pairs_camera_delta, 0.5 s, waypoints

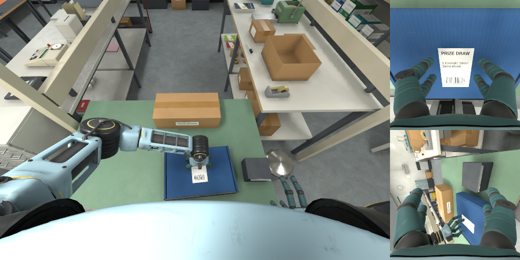R 322 229 524, 0 -47 88, 0 88 47, 112, tips 18 -66 131, 19 66 131, -19 66 131, -19 -66 131. L 17 171 708, 0 50 87, 100 -8 5, 79, tips 19 49 132, 19 -46 132, -19 -46 132, -19 46 132. Base. Head 0 60. Camera 803, 0 -50 -87

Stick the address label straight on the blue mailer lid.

R: position x=+0 y=+0 z=+1 rotation rx=-0.4 ry=+0.2 rz=+0.1 thumb thumb_x=+0 thumb_y=+0 thumb_z=+0 index index_x=+0 index_y=+0 index_z=+0 middle middle_x=+0 middle_y=+0 middle_z=+0 ring ring_x=+0 ring_y=+0 ring_z=+0 | L: position x=-10 y=-10 z=-19 rotation rx=+0.0 ry=+0.1 rz=-0.2 grip=+32 thumb thumb_x=+0 thumb_y=+17 thumb_z=-1 index index_x=+0 index_y=-20 index_z=-1 middle middle_x=+0 middle_y=-20 middle_z=-1 ring ring_x=+0 ring_y=+20 ring_z=-1 | base forward=+0 left=+0 turn_left=+0.0 | head pan=-0.1 tilt=+0.0
